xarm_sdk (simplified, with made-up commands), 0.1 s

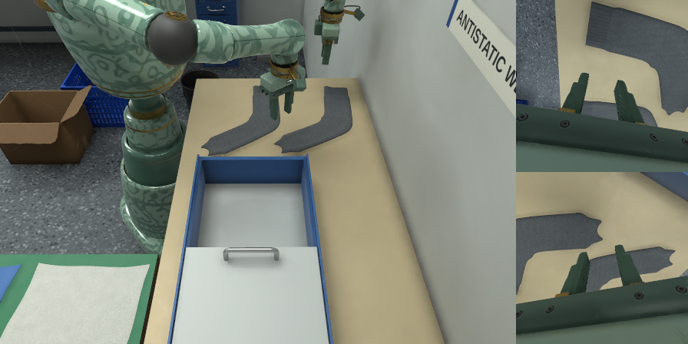R 494 -73 141, -1 0 -100, -53 -85 1, 38. L 539 239 146, -2 0 -100, 28 -96 -1, 38. Base. Camera 733 -886 774, -25 65 -72, 94 35 -1
right.set_servo_cartesian([493.8, -73.2, 140.7, 179.6, 0.5, -32.2])
right.set_gripper_position(290)
left.set_servo_cartesian([539.5, 239.3, 145.9, -179.5, 1.3, 16.3])
left.set_gripper_position(294)
base.move(0.0, 0.0, 0.0)

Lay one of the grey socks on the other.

right.set_servo_cartesian([502.4, -58.8, 97.9, 179.9, 0.2, -38.6])
left.set_servo_cartesian([567.1, 265.2, 105.6, -179.5, 0.8, 16.3])
